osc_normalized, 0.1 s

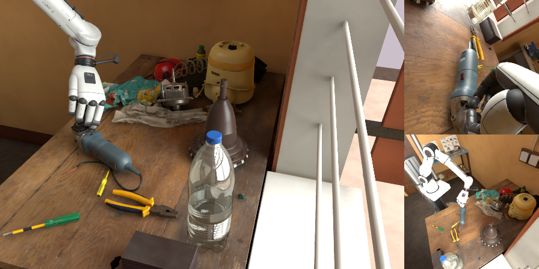R 511 74 827, -28 -10 -95, 31 -95 0, 0, tips 24 56 155, 26 78 157, 9 61 105, -14 57 94, -30 55 84. Base. Camera 711 -999 1511, 14 81 -56, 99 -15 3

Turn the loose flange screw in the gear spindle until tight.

[0.000, 0.000, 0.000, 0.000, -0.001, -0.195, 1.00, 0.000, -0.023, 0.001, 0.001, 0.012, 0.002, 0.000, 0.000, 0.000, 0.000, 0.000, 0.000, 0.000, 0.000, 0.000, 0.000, 0.000, 0.000]
